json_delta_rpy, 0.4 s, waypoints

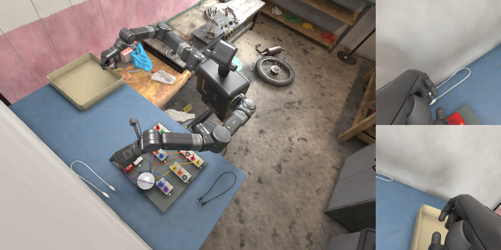R 538 -435 189, 37 21 -90, 93 0 38, 11, tips 17 28 106, 18 66 108, 6 43 74, -10 40 66, -21 39 59. L 735 83 207, 1 -39 -92, -100 -1 0, 12, tips 17 -28 106, 17 -66 108, 6 -44 74, -10 -40 66, -21 -39 59. Base. Camera 815 484 1103, -41 -34 -85, -78 61 13

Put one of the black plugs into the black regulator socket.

{"right": {"position": {"x": 0.5, "y": 0.1, "z": -0.2}, "rotation": {"roll": -0.1, "pitch": 0.0, "yaw": 0.0}, "thumb": {"thumb_x": 0.7, "thumb_y": -0.3, "thumb_z": 0.1}, "index": {"index_x": -0.6, "index_y": 0.4, "index_z": 0.1}, "middle": {"middle_x": 0.0, "middle_y": -0.4, "middle_z": -0.2}, "ring": {"ring_x": 0.0, "ring_y": -0.1, "ring_z": 0.0}, "little": {"little_x": 0.8, "little_y": 0.4, "little_z": -0.1}}, "left": {"position": {"x": 0.6, "y": -0.3, "z": -0.6}, "rotation": {"roll": 0.0, "pitch": 0.1, "yaw": 0.0}, "thumb": {"thumb_x": 0.0, "thumb_y": 0.1, "thumb_z": 0.0}, "index": {"index_x": -0.7, "index_y": -0.2, "index_z": 0.0}, "middle": {"middle_x": -0.1, "middle_y": 0.0, "middle_z": 0.7}, "ring": {"ring_x": 0.0, "ring_y": -0.2, "ring_z": -0.7}, "little": {"little_x": 0.2, "little_y": 0.0, "little_z": 0.1}}, "base": {"forward": 3.2, "left": -36.8, "turn_left": 13.8}}
